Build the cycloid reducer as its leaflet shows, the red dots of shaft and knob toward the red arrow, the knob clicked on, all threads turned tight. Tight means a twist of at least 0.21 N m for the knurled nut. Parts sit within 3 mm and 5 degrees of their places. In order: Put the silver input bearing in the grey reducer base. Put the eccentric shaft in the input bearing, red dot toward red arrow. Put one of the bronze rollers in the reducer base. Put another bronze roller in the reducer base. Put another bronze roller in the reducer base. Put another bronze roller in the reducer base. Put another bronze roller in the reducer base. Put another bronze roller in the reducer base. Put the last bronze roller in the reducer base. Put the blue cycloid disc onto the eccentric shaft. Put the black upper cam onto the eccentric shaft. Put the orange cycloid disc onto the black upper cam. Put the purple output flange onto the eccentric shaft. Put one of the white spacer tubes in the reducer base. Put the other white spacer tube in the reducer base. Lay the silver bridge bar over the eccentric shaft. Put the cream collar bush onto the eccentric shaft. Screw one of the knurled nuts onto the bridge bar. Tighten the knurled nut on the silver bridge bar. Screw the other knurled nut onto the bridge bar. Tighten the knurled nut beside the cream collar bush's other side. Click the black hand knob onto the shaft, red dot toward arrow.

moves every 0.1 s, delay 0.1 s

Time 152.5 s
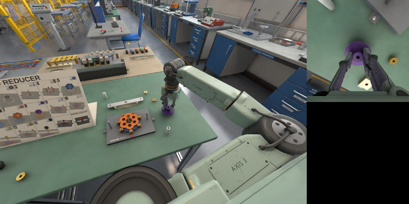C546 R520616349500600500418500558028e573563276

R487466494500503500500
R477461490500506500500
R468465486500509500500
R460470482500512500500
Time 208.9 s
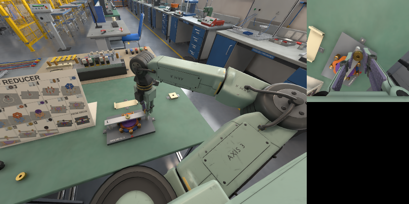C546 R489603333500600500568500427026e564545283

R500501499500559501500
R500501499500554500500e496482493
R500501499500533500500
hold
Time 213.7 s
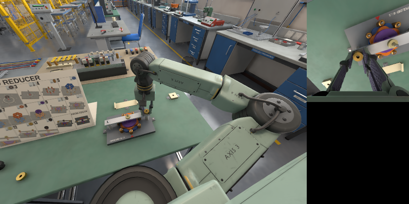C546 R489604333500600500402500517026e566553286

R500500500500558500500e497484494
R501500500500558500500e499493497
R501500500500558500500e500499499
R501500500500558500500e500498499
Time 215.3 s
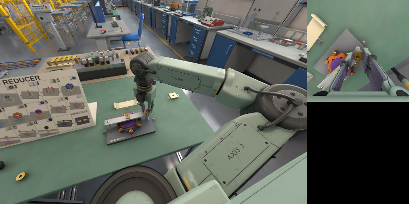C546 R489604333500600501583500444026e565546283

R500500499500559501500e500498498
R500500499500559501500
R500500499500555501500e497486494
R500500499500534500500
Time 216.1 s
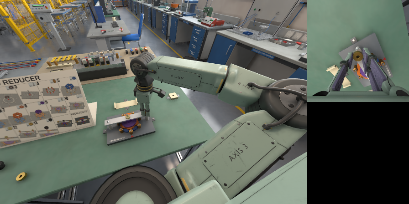C546 R489604333500600501478501403026e563541281

Re501505502
hold
hold
R499500500500496500500
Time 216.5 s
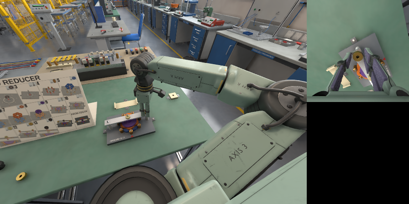C546 R489604333500600500478500402036e564542281

R499500500500476500500
R500500500500453500500
R500500500500444500500
R500500500500441500500
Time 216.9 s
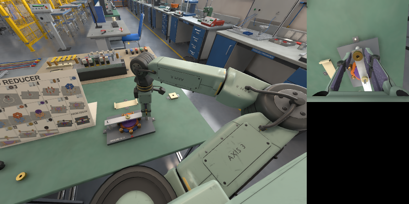C546 R489604333500600500514500401036e565546283

R500501500500442499500e502525510
R500500500500442499500
R500500500500442500500e500509504
R500500500500441500500e500502501
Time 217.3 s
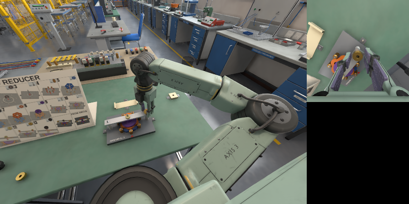C546 R489604333500600500586500449036e566556287

R500500499500442500500e500502501
R500500500500441500500e500501500
R500500500500441500500e500505502
R500500500500442500500e500499500
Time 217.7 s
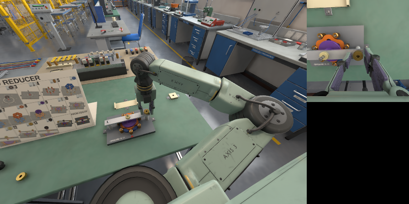C546 R489604333500600500593500536036e566557287

R500500501501441500500e500498499
R501500500501441500500e500495497
R500500500500443500500
R500500500500441499500e499501502
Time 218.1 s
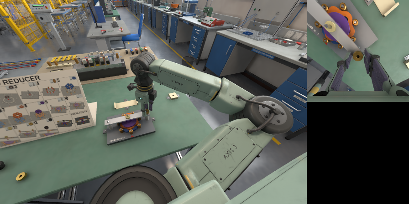C546 R489604333500600500532500595036e566557287

R500501500500441500500e500500500
R500500499500443500500e500495498
R500500500500443500500e500500500
R500500500500442499500e500499500
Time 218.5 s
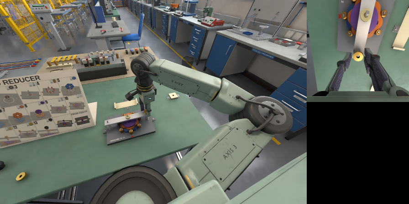C546 R489604333500600500446500584036e566557287

R500500500500441500500e499501501
R500500500500441500500e500498499
R500500500500442500500e500499500
R500500500500441500481
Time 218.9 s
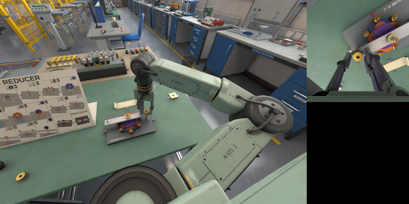C546 R489604333500600500401500511036e566557287

R500500500500442500500
R500500500500446500500
R500500500501466500500
R500500500501492500500
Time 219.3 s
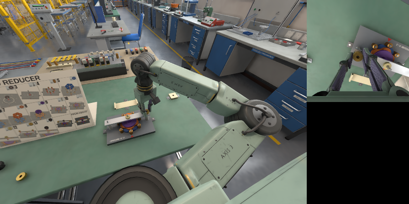C546 R489604333500600500427500431027e566564289

R499500500500523500500e499487497
R500500500499547500500
R500500500500557500500
R500500500500558500500
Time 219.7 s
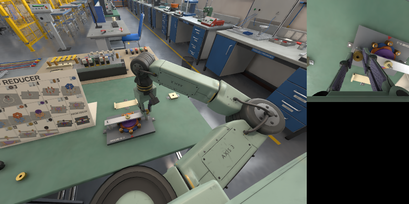C546 R489604333500600500418500443026e566560288

R500500500500557500500
R500500500500558500500
R500500500500558500500e497475491
R500500500500559500500
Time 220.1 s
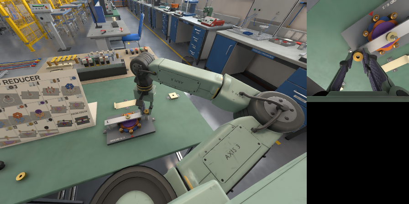C546 R489604333500600500407500537026e565551285

R501500500500559500500e499491496
R501500500500557500500e501501499
R501500500500557500500e501502500
R501500500500558500500e500498499
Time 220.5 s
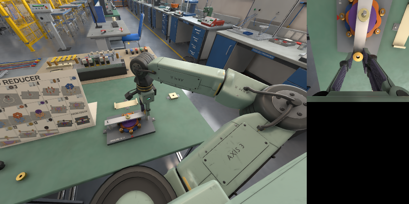C546 R489604333500600500470500595026e564546283

R501500500500558500500e500499499
R501500500500558500500e501503500
R501500500500558500500e500501500
R501500499500558500500e500501500
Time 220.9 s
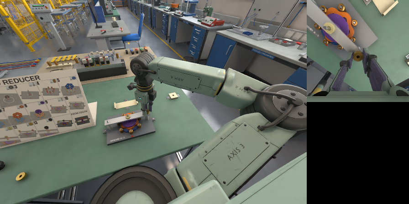C546 R489604333500600500555500584026e565546283

R501500499500558500500e500499499
R501500499500559500500e501504501
R501500499499560500500e499498500
R501500500499557500500e500501501
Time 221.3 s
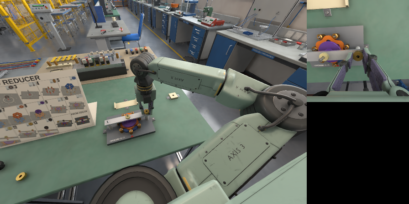C546 R489604333500600500597500523026e565546283

R501500500500542500500e500503501
R501500500500526500500
R500500498500517500500
R500500499500510499500
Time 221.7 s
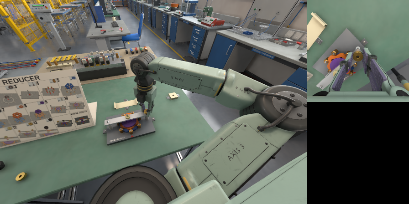C546 R489604333500600500587501451026e565546283

hold
R501500500499502500500
hold
hold
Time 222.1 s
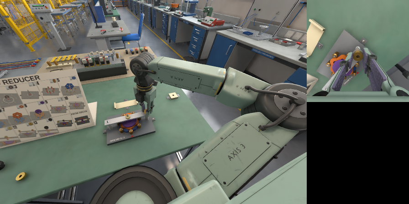C546 R489604333500600500583500444026e564544283

R501500500500500500512
hold
hold
hold
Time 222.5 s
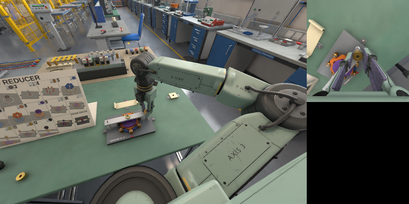C546 R489604333500600500582500443030e564544283

R499500500
hold
hold
hold
